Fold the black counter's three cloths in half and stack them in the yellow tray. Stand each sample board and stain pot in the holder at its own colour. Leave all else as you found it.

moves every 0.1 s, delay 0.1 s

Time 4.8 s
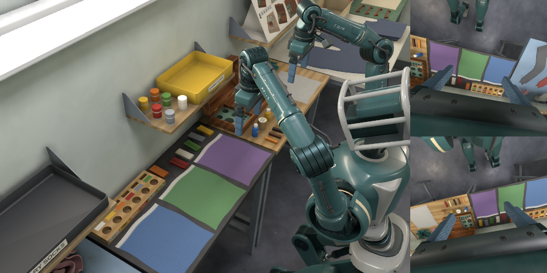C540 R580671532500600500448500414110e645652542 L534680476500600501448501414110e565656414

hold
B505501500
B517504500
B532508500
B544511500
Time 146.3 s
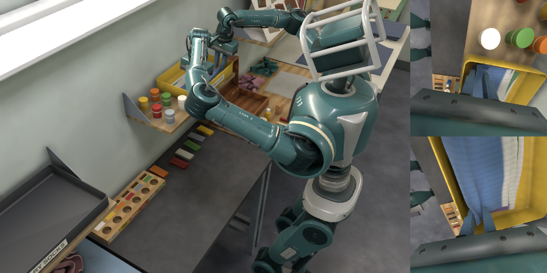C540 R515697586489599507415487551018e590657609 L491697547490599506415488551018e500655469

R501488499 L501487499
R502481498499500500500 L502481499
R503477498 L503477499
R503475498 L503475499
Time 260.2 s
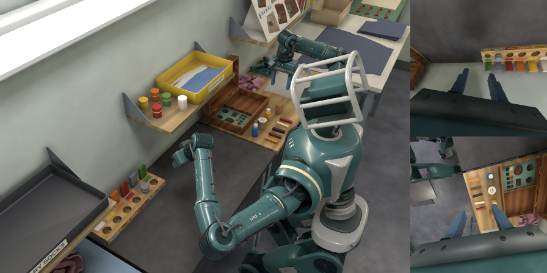C540 R582724596500600500415500552058e644704619 L482736494467582547418500442044e511718398

L521462506500513500500
L517462510500514500500
L513462513499514499500
L509460515499514499500
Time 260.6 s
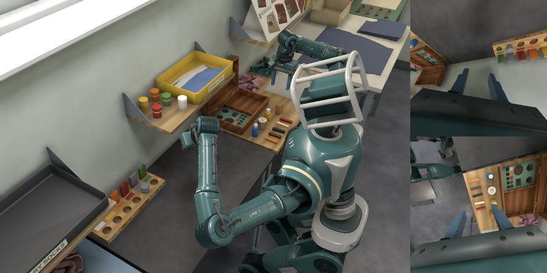C540 R582724596500600500415500552058e644704619 L491720497477582553408500460044e509713401

L508457516500515500500
L507457517501515500500e492478526
L506459518500515500500e494477527
L505466518500515500500
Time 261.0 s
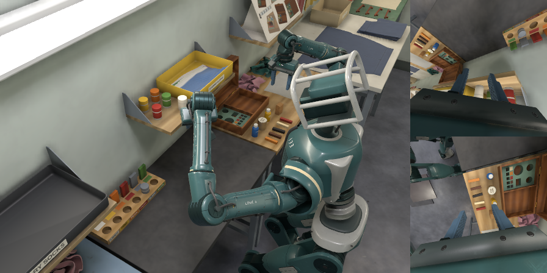C540 R582724596500600500415500552058e644704619 L494701504490582557402500482044e504704412

L503472518500515500500
L496481519500513500500
L490488522501512500500
L479493528501511500500
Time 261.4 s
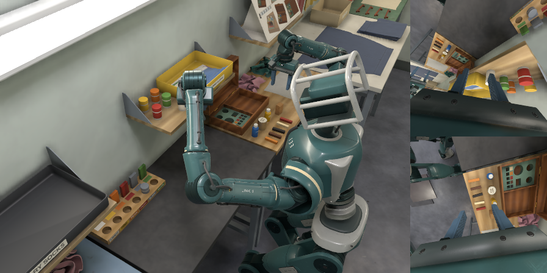C540 R582724596500600500415500552058e644704619 L494690513502582557400500504044e501697425

L471495532500510500500
L472497528500508500500
L479499520500505501500
L489500509500502501500e501496511
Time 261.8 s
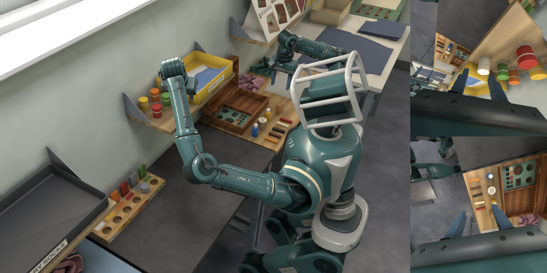C540 R582724596500600500415500552058e644704619 L483688525511582556402501518044e499694441

Le501497501
hold
L499501500
hold
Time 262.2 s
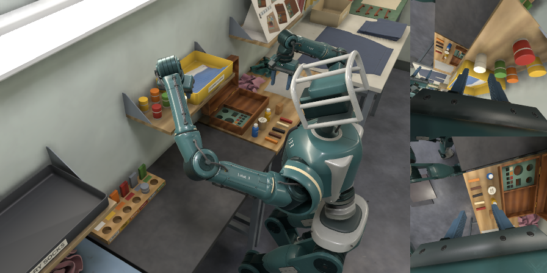C540 R582724596500600500415500552058e644704619 L481688526511582556402500519044e499693444

L500503502
L500505503
L500508504
L500511505
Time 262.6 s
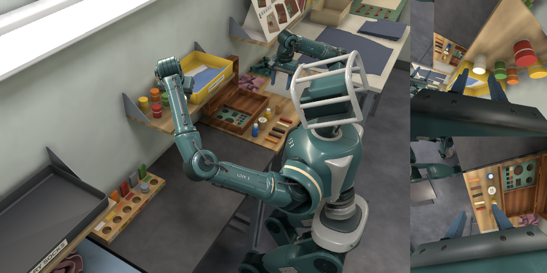C540 R582724596500600500415500552058e644704619 L481690527511582556402500519044e499694444

L500512506
L501511507
L501510507501500500500
L502510507
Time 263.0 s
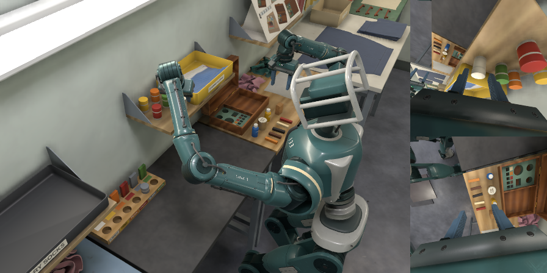C540 R582724596500600500415500552058e644704619 L481695530511582556402500519044e498696444

L501508505
L501506504
hold
hold
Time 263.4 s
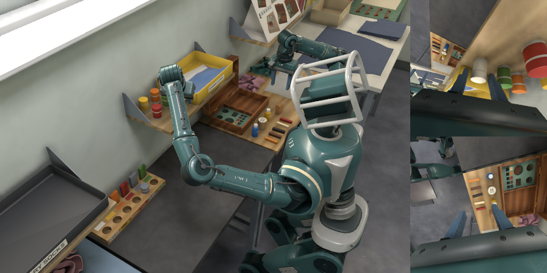C540 R582724596500600500415500552058e644704619 L482698532511582557402500519044e497698444

hold
L500500500500500500478
hold
hold
hold
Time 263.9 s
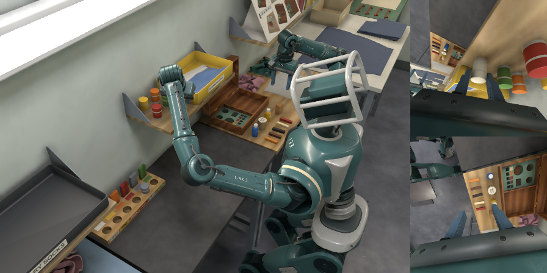C540 R582724596500600500415500552058e644704619 L482698532511582557402500519033e497698444

hold
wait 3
L500490498
L501482495500499500500
L505486486500495500500e505491487
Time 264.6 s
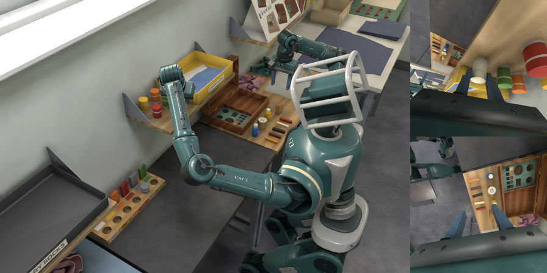C540 R582724596500600500415500552058e644704619 L482696531511582557402500519032e497698444

L508496476500491500500e504498472
L510500463500488500500
L512501456499488500500
L511501454499488500500
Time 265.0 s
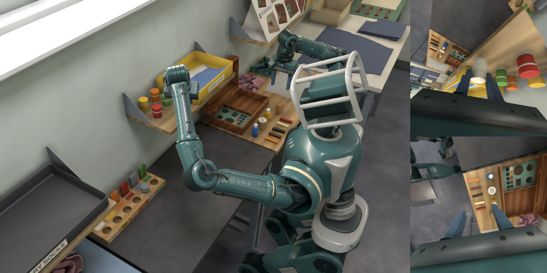C540 R582724596500600500415500552058e644704619 L485693521503582558400500507032e499696434

L506502455499488500500
L499504460500488499500
L493507465500488499500
L489513468499489500500
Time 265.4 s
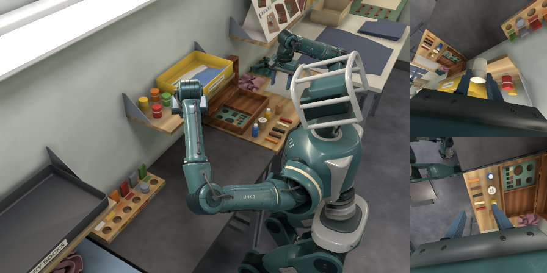C540 R582724596500600500415500552058e644704619 L487694502493582557401500488032e503701417

L488519469499489500500e512514470
L487525469500488500500
L486529469500488500500
L486532470500488500500
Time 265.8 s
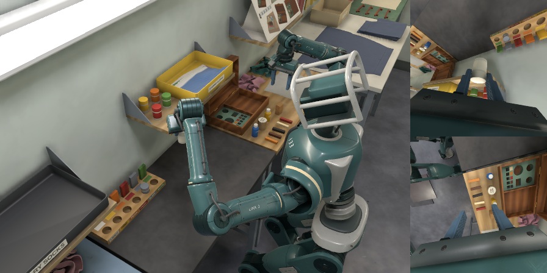C540 R582724596500600500415500552058e644704619 L482702488483582555404500471032e508707404

L485533471500488500500
L485532472500488500500
L484531473499488500500
L483529475499489500500
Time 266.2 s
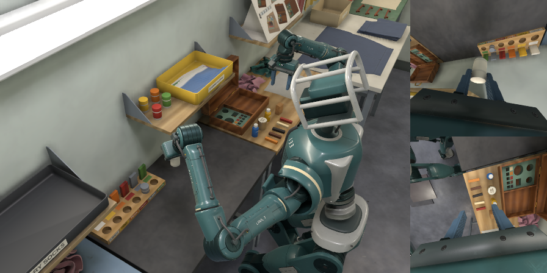C540 R582724596500600500415500552058e644704619 L476716476473582551411500454032e516717393

L481529476500491500500
L479529478500491500500
L477529480500491500500
L475529482500491500500
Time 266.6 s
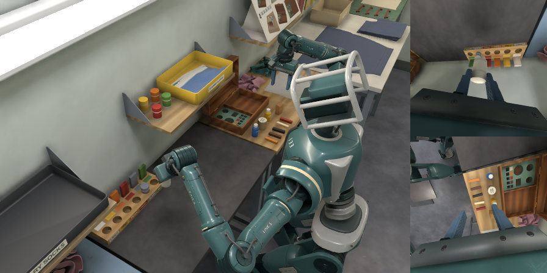C540 R582724596500600500415500552058e644704619 L468729465466582546419500441032e523723386

L474530484500491500500
L472530485500490500500
L471529486500490500500
L471529487500491500500
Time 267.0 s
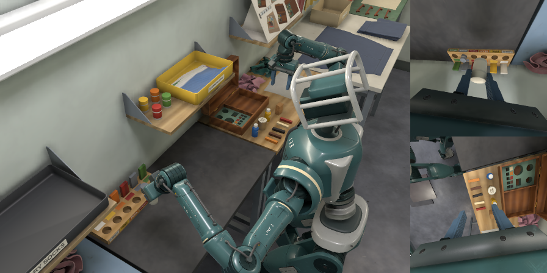C540 R582724596500600500415500552058e644704619 L456742458460582541428500430032e526725384

L471528489500491501500
L471527491500491501500
L470526492500491500500
L469524493500493500500
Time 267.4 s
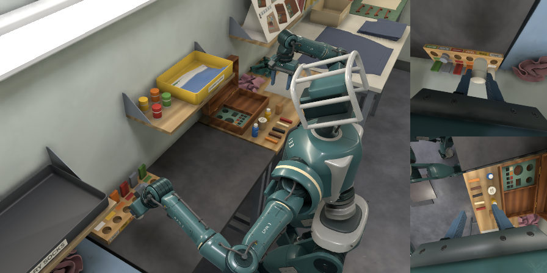C540 R582724596500600500415500552058e644704619 L443755452455582535439500421032e524726385

L468523495499496501500
L466521498499497501500
Re499500500 L464520501500497500500e479497519
L464521506500497500500
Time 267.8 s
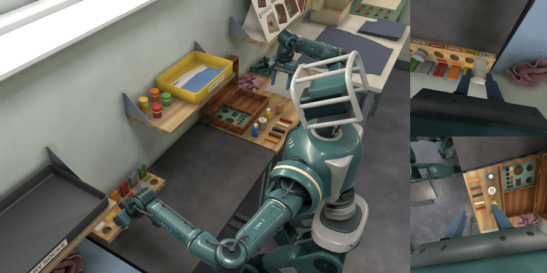C540 R582724596500600500415500552058e644704619 L429765450452582531445500416032e517726390

L467518510500497501500
L476516512
L484510510
L492505506
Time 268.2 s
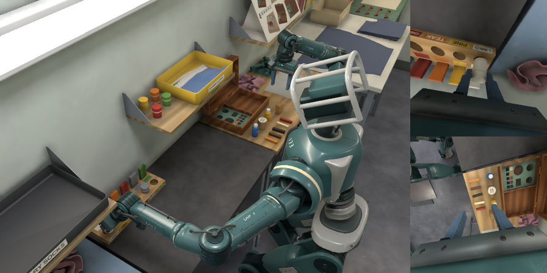C540 R582724596500600500415500552058e644704619 L415774453451582529449500414032e508726400

hold
hold
hold
L500500500
L500502500
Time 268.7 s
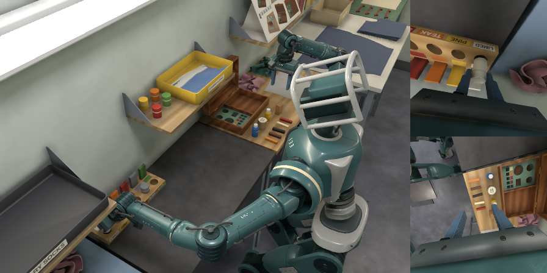C540 R582724596500600500415500552058e644704619 L413775455450582529448499414032e507726402

L500504501501500500500
L500505501
L500505500
L500505500
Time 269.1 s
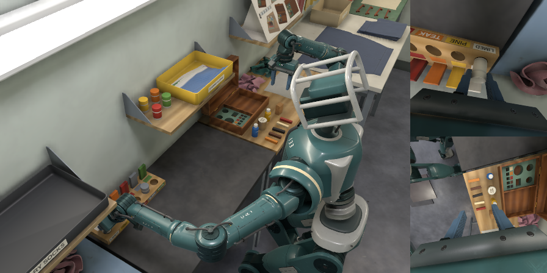C540 R582724596500600500415500552058e644704619 L413777455450582530448500414032e507727402

L500506500
L500506500
L500506500
L500505500
